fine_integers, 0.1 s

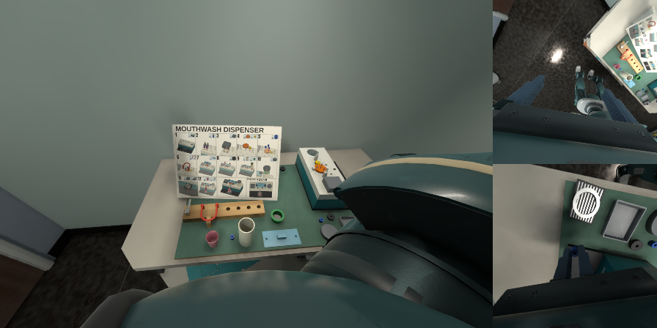R 128 -657 79, 0 0 -100, 13 99 0, 14. L 392 278 620, 0 0 -100, 0 -100 0, 110. Base. Head -35 42. Camera 97 -48 621, 61 -43 -67, -57 -82 0
12782,-65707,7874,2045,31330,-67,1376,39209,27793,62026,-31410,7,-14,11000,0,0,0,-6111,7326

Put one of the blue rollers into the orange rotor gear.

15008,-65116,12142,292,31447,-21,0,39240,27800,62006,-31414,1,-15,11000,12,0,5,-6098,7323
